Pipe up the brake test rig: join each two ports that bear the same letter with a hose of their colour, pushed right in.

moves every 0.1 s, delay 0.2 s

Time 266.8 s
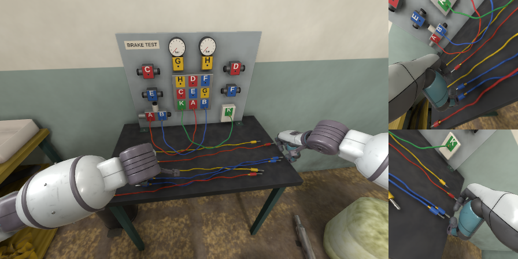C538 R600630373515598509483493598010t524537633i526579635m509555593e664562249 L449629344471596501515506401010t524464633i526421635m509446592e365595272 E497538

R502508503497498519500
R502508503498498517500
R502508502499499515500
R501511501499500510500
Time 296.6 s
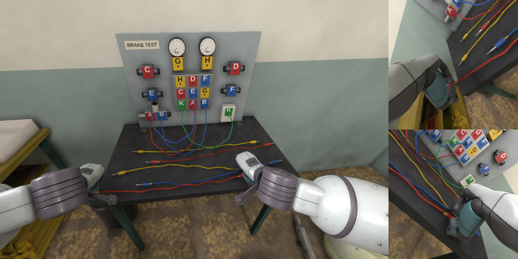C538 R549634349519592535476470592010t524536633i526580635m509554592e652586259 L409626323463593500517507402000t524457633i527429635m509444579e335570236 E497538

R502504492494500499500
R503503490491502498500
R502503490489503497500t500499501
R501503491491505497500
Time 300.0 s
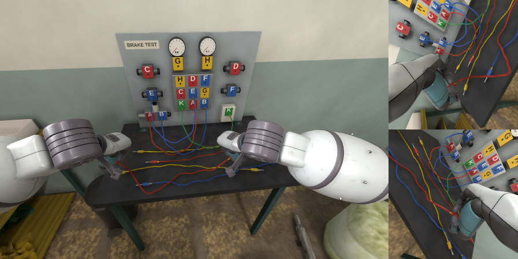C538 R531608354527594524444495583000t523542633i527570635m509555579e640578283 L431603342461591513466499406000t524457633i527429635m509444579e344571258 E497538

R477467518498482496500t502511495i501490494 L527472523498518502500t502489495i502511494e515493530
R477466518498481496500 L527472523498518501500
R476466518498481496500t502511495i502488494 L528472523497518501500
R477466518499481496500 L527471523497518501500
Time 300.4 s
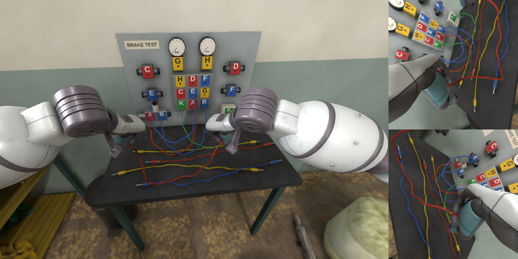C538 R522595361526592528425501566000t523543633i527570635m509556579e634571293 L443592352462590520443494418000t524457633i527429635m509444579e350568270 E497538

R478467517498482496500 L527473523498518501500
R479469516498483496500 L525475521498517501500
R481473514499485497500 L522478518498515501500
R486479511499488498500e486485514 L516483514499511501500
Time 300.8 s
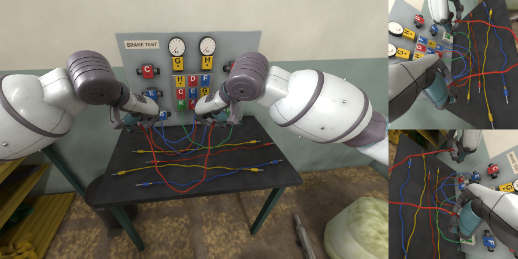C538 R513581368524591533411508544000t523543633i528570635m509556579e625564303 L454581361466590525425489435000t524456633i527429635m509444579e358564282 E498538

R491487507499493498500 L511489509500507501500
R496493503500497499500 L505495504500503500500
Lt501490496i502510495
Rt502508497i501492496 Lt501494498i501506497
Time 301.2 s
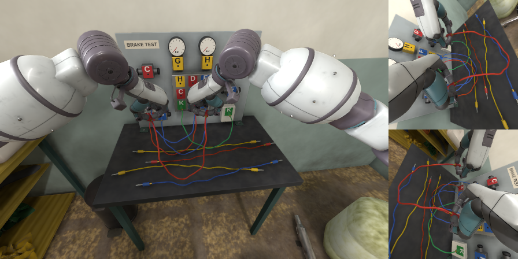C538 R508575371523591535406511533000t523543633i528570635m509556579e621559308 L459576366467590528418487444000t524456633i527429635m509444579e362562288 E498538

Rt502505498i500495497 Lt501495499i501505498
hold
Lt501495498
hold
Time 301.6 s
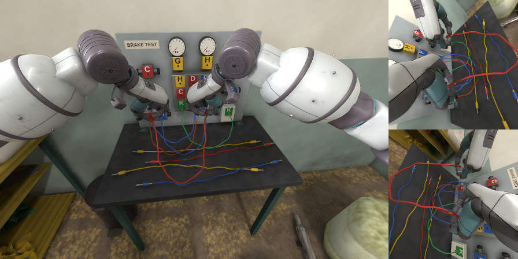C538 R508575371523591535406511533000t523543633i527570636m509556579e621559308 L458576366468590528418488444000t524457633i527429636m509444579e362562288 E497538

hold
hold
hold
hold
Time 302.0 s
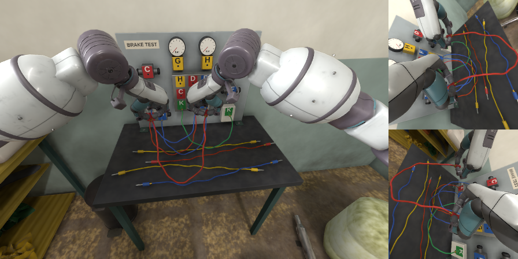C538 R508575371523591535406511534000t523543633i527570635m509556579e621559308 L458576366468590528418488444000t524457633i527429636m509444579e362562288 E497538

hold
hold
hold
hold
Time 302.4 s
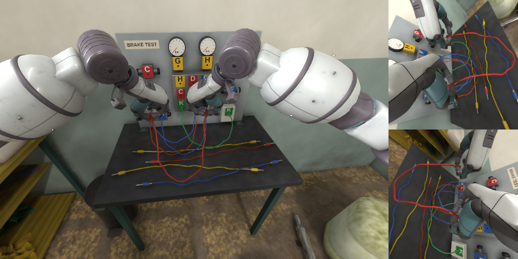C538 R508575371523591535406511534000t523543633i527570635m509556579e621559308 L458576366468590528418488444000t524457633i527429636m509444579e362562288 E497538

hold
hold
hold
hold
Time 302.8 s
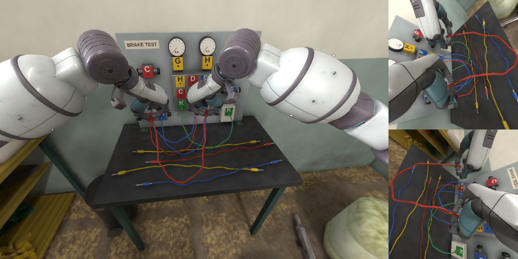C538 R508575371523591535406511534000t523543633i527570635m509556579e621559308 L458576366468590528418488444000t524457633i527429636m509444579e362562288 E497538

R493503510500497501500 L497495510500504499500
R485507521499493501500 L493490522500508498500
R477512533499490501500 L489486535500511497500i501506497e501492503
R473515540499487502500t501506498i501493497 L487484542500513496500t501493497i501507496
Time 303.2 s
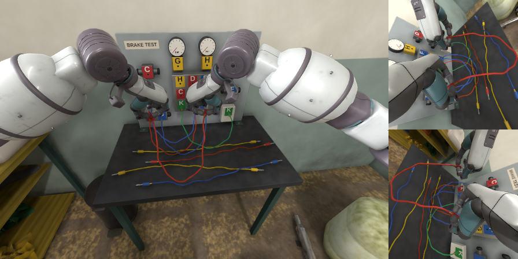C538 R506576375521591536405510529000t523543633i527570635m509556579e618561310 L457574370470591530415489449000t524457633i527429636m509444579e362562288 E498538

R471515544499486502500t501507497i501492496 L487481547501515495500i502508496
R470515545499486502500t502509496i502491495 L487481547501516495500t501491496i502509495
R469515545500486503500t502510496i502490494 L487480548501516495500t501490495i502510494
R470515544500486503500t502511496i502489494e460503517 L486481547501515496500t502489495i502511494
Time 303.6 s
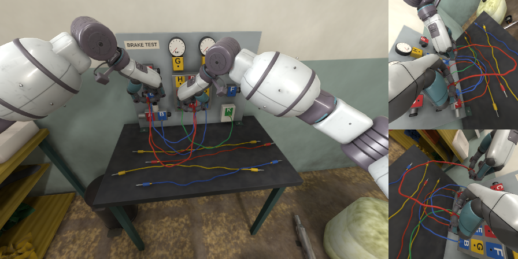C538 R494582392512592537401509511000t523543633i527570636m509556579e605563316 L453567388482592534406494467000t524456633i528429636m509444579e365560292 E497538

R476513541500489502500t502512495 L489487543501511497500
R483509538501493501500 L492494537501507498500
R490506532501497501500i502488493 L495499530
R495503525 L497501523501501500500
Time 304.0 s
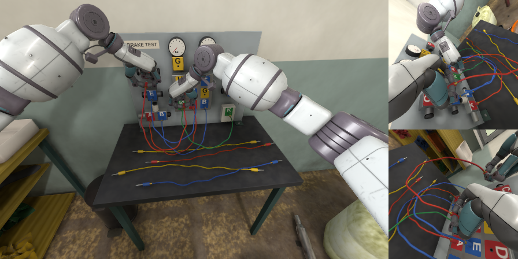C538 R484587409505593537400507496000t523543633i527570636m509556579e590564322 L449562405493593536401499483000t524456633i528429636m509444579e374557300 E497538

R498502514 L499502513
R500500505501500500500
Rt502508497i502491495 Lt501491496i500510495
R500499499t501505498i501494497 Lt501495498i500507497
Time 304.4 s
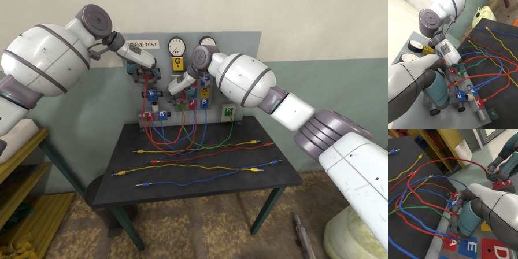C538 R482589416504593538400506495000t523543633i527570636m509556579e584564324 L448562412493593537401499484000t524456633i529429636m509444579e378557303 E497538

Lt501496498i500505497
hold
hold
hold
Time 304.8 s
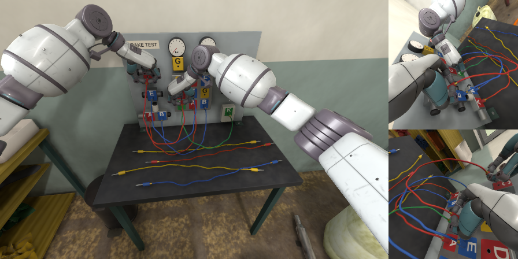C538 R482588416504592538400506495000t523543633i527570636m509556579e584564324 L448562412493593537401499484000t524457633i527429636m509444579e378557303 E497538

hold
R500499503500499500500 L501498503499500500500
R499498507 L501497506
R499498509 L501497508499499500500
R499499508 L499498508
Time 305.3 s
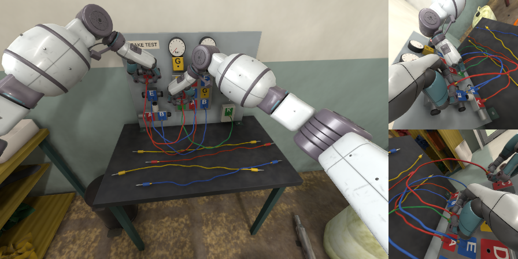C538 R482588417503592538400506494000t523543633i527570636m509556579e583563325 L448562413493593536401499484000t524457633i527429635m509444579e379556304 E497538

R499499506 L499498507e503494503
R499498506 L499498506499500500500
R499497505497500500500 L499498504497500499500
R499496504494501500500 L500497503495500499500
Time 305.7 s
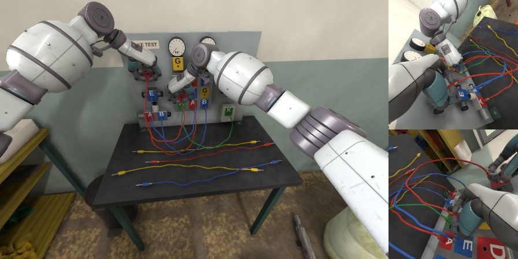C538 R482587420503592538400506494000t523543633i527570636m509556579e581562326 L448561415493593535401499483000t524457633i527429635m509444579e381554305 E497538

R499494505491501499500 L500496503493500499500
R500493507490501499500 L500495504491500499500
R499495509492500499500t502506498i502493496 L499495505490500499500
R499498510496500500500t502508497i502492495 L499496506491500499500t501494498i501506497
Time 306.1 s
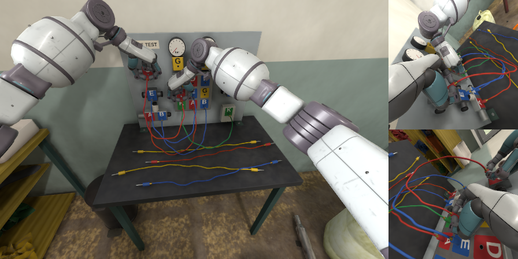C538 R481586421504596528400506495000t523542633i527570636m509556579e574558328 L447560416495596527401499483000t524457633i527429635m509444579e385551309 E498538

R500499508t501509496i502491495 L499498508494500499500t501493497i501507496
R500500504499501500500t501510495i501490494 L499500509t501492497i502508496
Rt501511495i501489494 L499500508t500491496i502509495
R500500503t501512495i502488493 Lt499489495i502510494
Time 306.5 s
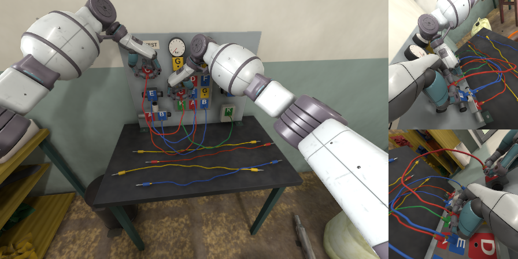C538 R481585423504597524400506494000t524542633i528570636m509556579e569556329 L447559418496598517401499484000t526457633i527429635m509444579e391547313 E497538

Lt499488495i502511494
hold
hold
hold
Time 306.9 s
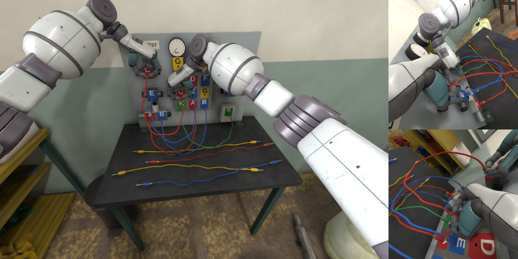C538 R481585423505597523400506495000t524543633i528570636m509556579e569556329 L447558419496598518401499484000t527457634i528429636m509444579e391547313 E497538

hold
hold
hold
hold
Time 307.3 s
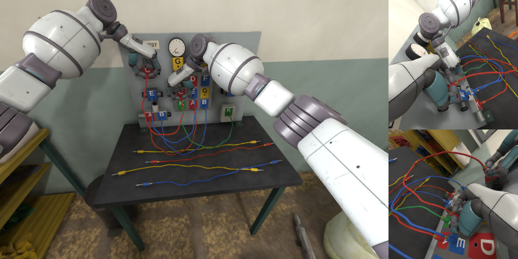C538 R481585423505597524400506495000t524543633i528570636m509556579e569556329 L447558419496598518401499483000t527456634i528429636m509444579e392547313 E497538

R500500501t501509496i501491495 L501500501t499492496i501509495
R500500501500500500500t500503499i500497499 L501500500t500497499i500503499
Rt500499500i500501500 Lt500501500i500499500
hold
R501500501t500499500i500501500 Lt500501500i500499500
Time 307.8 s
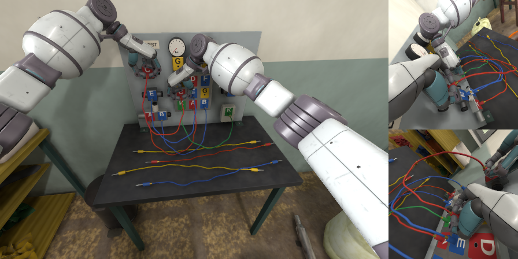C538 R481585423505597524400506494001t524542634i528570636m509556579e569556329 L447558419496598518401499483000t527457634i528429636m509444579e391547313 E497538

Rt500499500i500501500 L500500500t500501500i500499500
R501501499503499500500t500497500i500503500e508500499 L500500498503501500500t500503500i500497500
R501501496506498501500t500493499i499509499m500498504 L500501496506501501500t499507499i499493499m500501504
R502501493509497501500t500495500m500499506 L500501493510502502500t498505499m500500507
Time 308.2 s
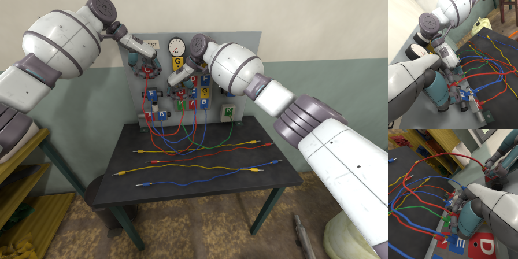C538 R481585423505597525400506494004t524540634i528572636m509556579e570556329 L447558419496598519401499484003t527459634i528427636m509444579e391547312 E497538

R502501492510496501500t500498500i498505500m500500508 L501500492512502502500t498502500i498496500m500500507
R502501492509496501500t500501500m500500508 L500501492512502501500m500500508
R502502491508496501500m500500507 L500502492511502501500m500500507
R502504490m500499505 L500503491507502500500m500501506e483508487
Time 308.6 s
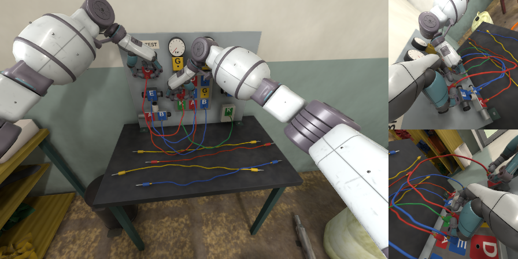C538 R481585421502593537401506490011t524536633i526580636m509555587e579560326 L447558417494594534401499486010t525463634i526421635m509445587e383552307 E497538

R502503489502499500500 L501504490504501500500
L500503492
R501501497m500500501
hold
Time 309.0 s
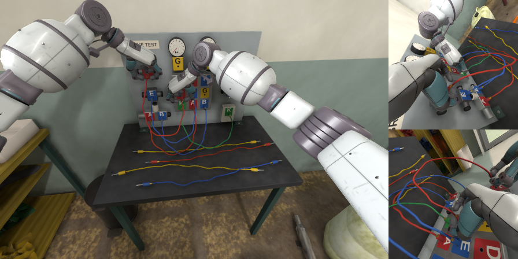C538 R482586417501591542401507488010t524537633i526580636m509554592e584563325 L448560413494591541401499488009t525463634i526421636m509446593e378555303 E497538

hold
hold
hold
R499500500t500503500i501496499 L501500500t499497500i500504500
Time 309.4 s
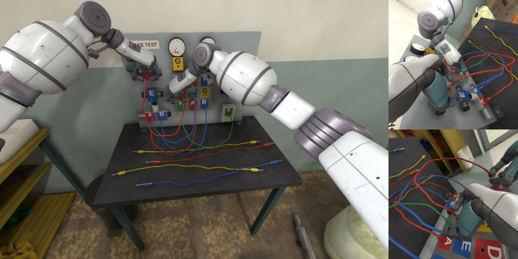C538 R482586417501591542401506488010t524537633i526580636m509554593e584563325 L448560413494591541401499488009t525463634i526421636m509446593e378555303 E497538

R499501501t500504500i501495499 L501500501t500495500i501505500
Ri501495500 Li501505500
Rt500503500i500496500 Lt500497500i501505500
Ri500496500 Lt499497500i500505500
Rt500503500i500495500 Li500505500
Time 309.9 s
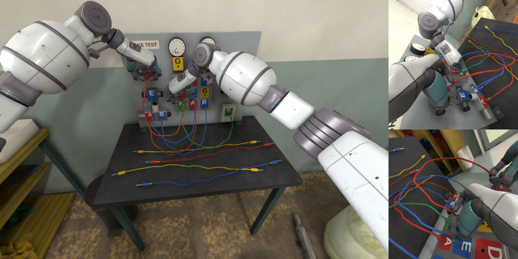C538 R482587417501591541401506488003t524540633i527574635m509554593e583563325 L448560413494591541401499488002t525458634i527426636m509446593e378555303 E497538

Rt500503500i501495500 Lt500496500i500505500
R500500501t500504500i501495500 L500500501t501496500i501505500
R499500504t500504500i501495500 L500500504t501495499i501505499
R499500507t500504500i500495500 L500500507t500500499i501506499
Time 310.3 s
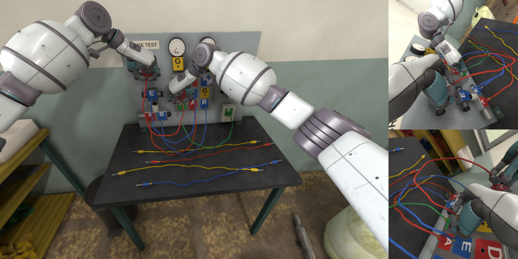C538 R482587417501591542401506488000t524544633i528569635m509554593e583563325 L448560413494591541401499488000t524455634i527432636m509446593e378555303 E497538

R499500510t499504500i500495500 L499501510t500495497i500505497
R499501512t499503498i500497498 L498502511t501487493i502512493m500500497
R499502514t500512494i502489494m500500497 L498503513t502479489i504517488m500501496
R498503515t502519489i504483489m500499496 L498503515t502478488i504518488
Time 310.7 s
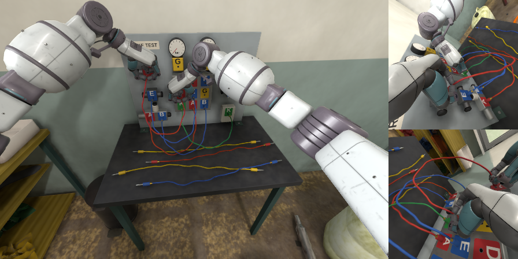C537 R481586420501591542401506488000t525545634i528566636m509554593e581563326 L448559416494591541401499488000t525455633i528435635m509446592e380555306 E497538

R499503517t501521489i504481488 L497504517m500500496
R499504519t501521489m500500496 L497504519m500500496
R499504518500500500500m500500496 Lm500500496
R499504514m500500496 Lm500500496
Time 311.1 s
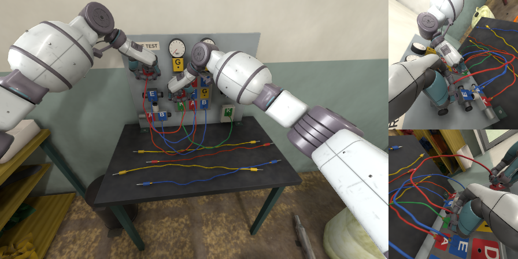C537 R481586423501591542401507488000t526546632i528564634m509554588e579563328 L448559418494591541401499488000t527454632i528435634m509446587e381555308 E497538

Rm500500496 L498503513
Lm500500496
Rm500500496
hold
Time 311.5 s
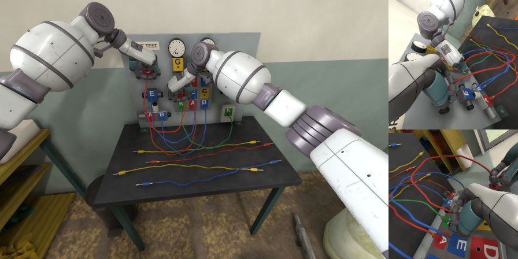C537 R481586423501590543401507488000t526546632i528564634m509554583e578562328 L448560419494591541401499488000t527454632i528435634m509446582e382555308 E497538

Rm500501497 Lm500499498
hold
R500502511 L498502509m500499499
R500501506t500514493i502490493m500500502 L499502505t499486493i502511493m500500503
R501500500500500500500t498501498i499504499m500500507 L500500500500500500500t498499498i500497498m500500507
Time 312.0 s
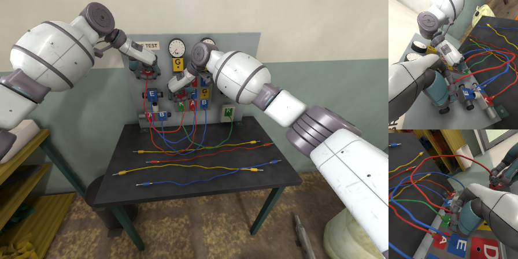C537 R481586423501590543401507488000t526546632i528564634m509555580e578562327 L448560419494591541401499488000t527454632i528435634m509445579e382555308 E497538

R501497495t498492501i498514501m500501510e509496499 L501497495t497508502i498487501m500500510
R501492489t498490502i498515502m500500510 L502493489t497510502i497485501m499499509
R501485481t498490502i498513502 L503487483t498510502i497488501m500500507
R503482474t499496501i499504501m500499504 L503484478t500504500i499496500m500500504
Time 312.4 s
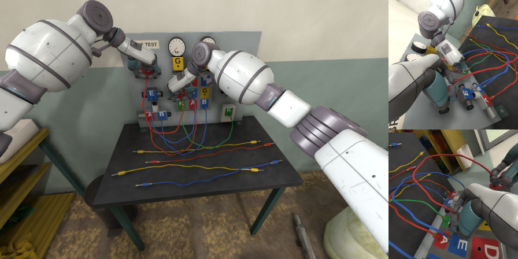C538 R481585419501590543401507488005t524540633i527576635m509555589e582561325 L448558416494591542401499488004t524460633i527424635m509446589e380554304 E497538

R505483465 L503485470e484496489
R507488457i500498500 L504488463e479498484
R516494455499504501500t501501500 L502492456500498500500e474502479
R526500459499510501500 L500498452499495499500e472506475
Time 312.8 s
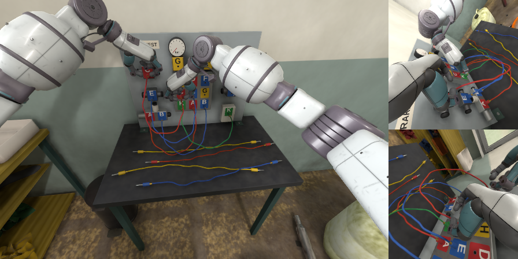C538 R483579406501590543401507488010t523536634i526580636m509554593e591561322 L449553405494591542401499488010t524464633i526420635m509446593e374553300 E497538

R538509475498515502500 L494510455499490498500e469510470
R543515491498518503500 L488521463498486498500
R546521501498519503500 L482530471498484498500
R545521504499519503500 L481532477498483497500
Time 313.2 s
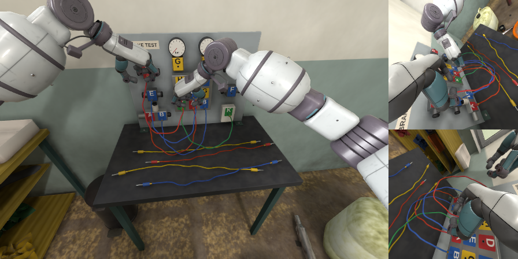C538 R497581395506591542400504506009t524537634i526580636m509554593e608565315 L447555387490591541403500475010t524464633i526420635m509446593e361557289 E498538

R545520504499520503500 L481531478499482497500
R546519503500520502500e530507477 L481531478499482498500
R546520503500520502500e529505477 L481531479499482498500
R546520504500520502500 L481532480499482498500
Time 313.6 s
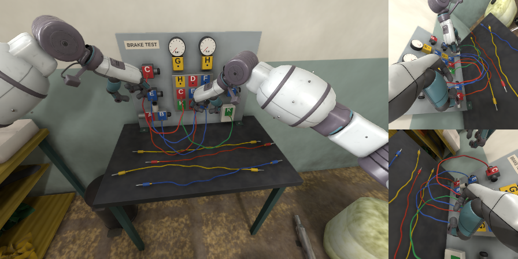C538 R515589396513592538406500533009t524537634i526580636m509554593e621569305 L440568377483592536412503452010t524464633i526420635m509446593e352562275 E497538

R545521504499520503500 L482533483499482498500
R545520504499519503500 L483534486499482498500
R545520504500519502500 L485535490498482498500e491507481
R545520504500520502500 L487536494499482498500e494508485
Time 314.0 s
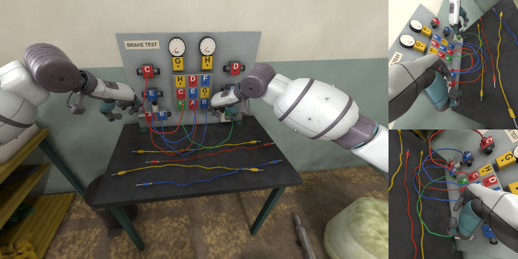C538 R534597398518593532418496558009t524537634i526580636m509554593e631572295 L432581370478593530428505431010t524464633i526420635m509446593e345565264 E497538

R545522503500520502500 L489538499499483498500
R544525503499520502500 L490541503499483498500
R543527504499519502500 L491542510499482499500
R542527504500519502500e512506483 L493543515499482499500
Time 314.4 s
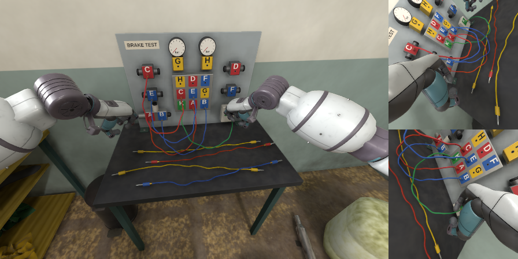C538 R552607399523594525437494578009t524537634i526580636m509554593e638575287 L427596369475594523447506416010t524464633i526420635m509446593e344570260 E497538

R542529504500520502500e511506484 L496545519499482498500
R542530503500520502500 L497545522499482498500
R540530503500519502500 L498543523500484499500e519523515
R536528502500517502500 L498540521500485500500
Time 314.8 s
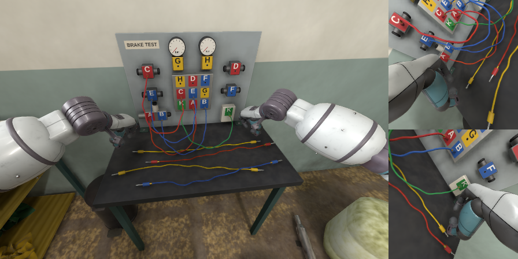C538 R570618400525595518461493592009t524537634i526580636m509554593e642578280 L424614375473595515470506405010t524464633i526420635m509446593e350580264 E498538

R529523501500514501500 L498532517500488500500
R522516501500510501500 L499524512500491500500
R512509501500506500500 L499512507
hold
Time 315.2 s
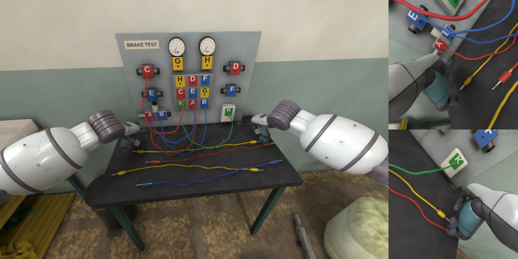C538 R582628401525596512481493598009t524537634i526580636m509554593e644581276 L423628382472596509488506401010t524464633i526420635m509446593e356587268 E498538

hold
L501499500500500500500
L501500500
hold
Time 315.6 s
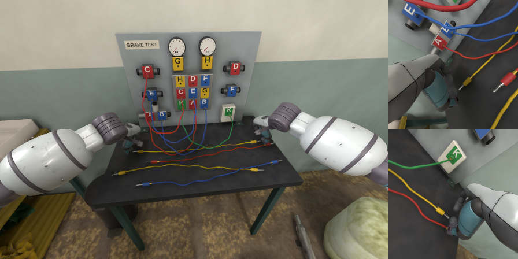C538 R583629401525596511483493598009t524537634i526580636m509554593e644582276 L423629383472595509489506401010t524464633i526420635m509446593e357588269 E497538

hold
R490503498498500500500 L508503498500496499500
R481507497496501500500 L517507497500492499500
R477513497495501500500 L523513497500489500500
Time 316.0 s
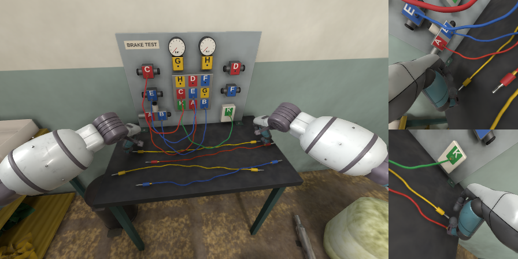C538 R582629401525596511483494598009t524537634i526580636m509554593e643582277 L424629383472596509491506401010t524464633i526420635m509446593e358589269 E497538

R480515498496501499500 L521516498500490500500
R488516498 L514518498500493500500e513511507
R495515499499500500500 L506516499
R500510500 L501509499
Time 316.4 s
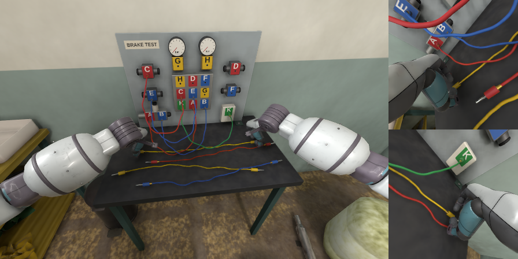C538 R574635399526596505484499599009t524537634i526580636m509554593e638586281 L432635381472596505504506400010t524464633i526420635m509446593e365595273 E498538

R500504500 L500504499
hold
hold
R500504500i500499500 L499502501t500498500i500501500
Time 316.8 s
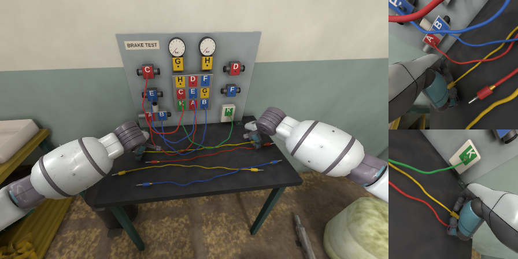C538 R574636400526596505484499599009t524537634i526579635m509554593e638587281 L432637381472596505504506400010t524463633i526420635m509446593e365596273 E497538

Rt500504499i501495500 Lt500494500i501505500
R499504500
R499504499t500504500 Lt500497500i500504500
Rt500503500i500496501 Lt500498501i500504501
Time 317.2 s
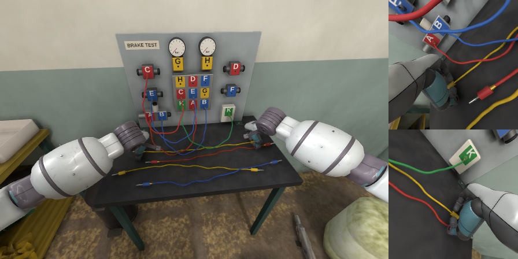C538 R574637400526596505484499599005t524540633i527576634m509554593e638587281 L432637381472596505504507400004t524459633i527423635m509446593e365596273 E497538

Li500504501
Rt500503500i500496501 Lt500498500i501504500
Rt500501499i500499500m500500499 Lt500500499i500501499
Rt501506497i501495498m500500497 Lt501496497i501505497m500500497
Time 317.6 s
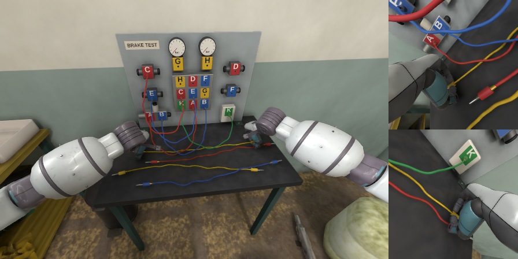C538 R574637400526596505484499599001t524542634i527572635m509554593e638587281 L432637381472596505504507400001t524457634i527427635m509446593e365596274 E497538

R500503499t501510495i502491496m500499496 L500500500t501491495i501509495m500501496
R497494496t501511495i502490496m500499496e502495501 L500492497t501490495i502510495
R494485491m500500496e505491500 L501482493t501491497i502508497m500500496
R493476483t501509496i501491496m500500496 L503474484500501500500t501495499i501505499m500500496
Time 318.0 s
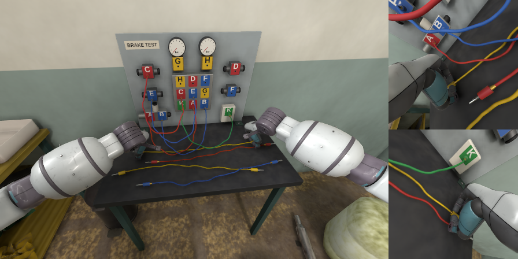C538 R574636399526596505484499599000t524544632i528572635m509553589e638586281 L432636381472596505504506400000t524456632i527428634m509446589e365595273 E497538

R494473473500498499500t501505498i500494497m500500496 L505473474500502501500t500497499i500504499m500500496
R497476461500496499500i500495498m500500496 L506477461500504501500m500500496
R500480452499495499500i501494497m500500496 L507481453499505501500t501495498i501505497m500500496e481490483
R501481447499494499500t502507497i502493496m500500496 L508481449499506501500t501494497i501506496m500500496e481488483
